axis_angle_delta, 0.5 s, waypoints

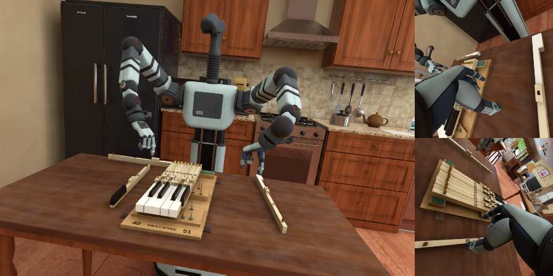R 466 -180 116, 0 0 -100, 58 81 0, 43, tips 12 1 104, 13 77 105, 6 36 62, -8 33 56. L 497 226 112, 1 -1 -100, 59 81 0, 43, tips 12 -1 104, 13 -77 105, 6 -36 62, -8 -34 55. Base. Camera 1372 159 410, -97 -11 -23, -14 99 10

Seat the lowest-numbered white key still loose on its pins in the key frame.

right position: -13.1 -1.1 -3.5; rotation: 0.00 -0.01 1.00 28.3; gripper: 4.2; thumb: 0.0 0.0 0.0; index: 0.0 0.0 0.0; middle: 0.0 0.0 0.0; ring: 0.0 -0.1 -0.1
left position: -2.1 6.8 -2.0; rotation: 0.01 0.01 -1.00 43.3; thumb: 0.1 0.0 0.0; index: 0.0 0.0 0.0; middle: 0.0 0.0 0.0; ring: 0.0 0.0 0.0
base: 0.0 0.0 0.0
